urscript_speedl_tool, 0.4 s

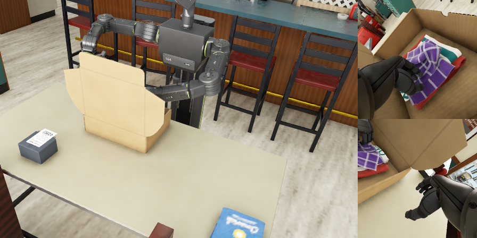R -414 843 1487, 1 100 0, -17 0 -99, 59, tips 13 4 105, 17 75 105, 3 75 106, -10 75 103, -23 76 91. L -124 962 1303, 15 99 -8, 87 -17 -46, 17, tips 10 -25 104, 20 -54 107, 2 -55 107, -11 -51 102, -24 -55 92. Base. Camera 1031, 5 58 82, 100 -9 0

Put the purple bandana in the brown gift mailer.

speedl(in_tool([0.000, 0.000, 0.000, 0.00, 0.00, 0.00]), a=5) # right
rq_move(70) # right
set_thumb([0.000, 0.000, 0.000]) # right
set_index([0.000, 0.000, 0.000]) # right
set_middle([0.000, 0.000, 0.000]) # right
set_ring([0.000, 0.000, 0.000]) # right
set_little([0.000, 0.000, 0.000]) # right
speedl(in_tool([0.015, -0.028, -0.011, 0.06, 0.02, -0.10]), a=5) # left
rq_move(179) # left
set_thumb([0.002, 0.000, 0.000]) # left
set_index([-0.005, 0.002, -0.003]) # left
set_middle([0.002, -0.002, -0.003]) # left
set_ring([-0.003, -0.011, 0.003]) # left
set_little([0.002, -0.003, 0.000]) # left
set_base([0.000, 0.000, 0.000])
